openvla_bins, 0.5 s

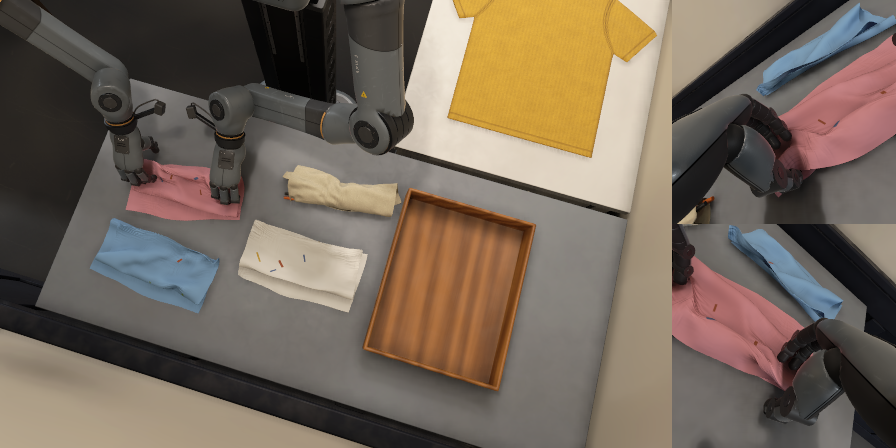R -443 -146 1196, 9 8 99, -19 98 -6, 50, tips 17 13 123, 27 80 125, 6 80 125, -16 80 121. L -263 -95 1190, -7 27 96, 12 -95 28, 39, tips 17 -19 124, 26 -75 125, 6 -74 125, -15 -75 121. Base. Camera 1165, 0 -20 -98

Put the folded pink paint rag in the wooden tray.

128 128 128 128 128 128 133 128 128 128 128 128 128 128 128 128 128 128 128 128 128 126 134 128 128 141 128 134 128 128 124 128 128 124 128 128 124 128 128 128 128
